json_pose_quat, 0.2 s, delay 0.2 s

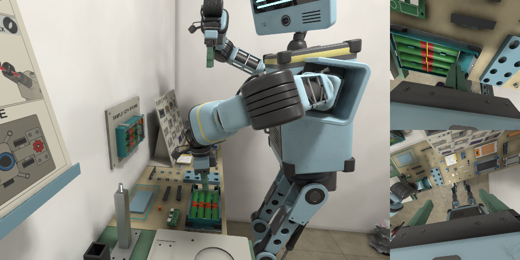R 364 21 446, 0 0 -100, 0 -100 0, 110. L 339 301 50, -16 1 -99, 6 -100 -2, 1. Base. Camera 299 941 458, 12 -94 -31, -99 -14 3
{"right": {"position": [0.364, 0.021, 0.446], "rotation": [0.000, 1.000, 0.000, 0.001], "gripper": 0.110}, "left": {"position": [0.339, 0.301, 0.050], "rotation": [0.008, -0.996, -0.029, 0.080], "gripper": 0.001}, "base": [0.000, 0.000, 0.000]}

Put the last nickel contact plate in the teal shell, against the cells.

{"left": {"position": [0.339, 0.301, 0.052], "rotation": [0.008, -0.996, -0.029, 0.082], "gripper": 0.000}}
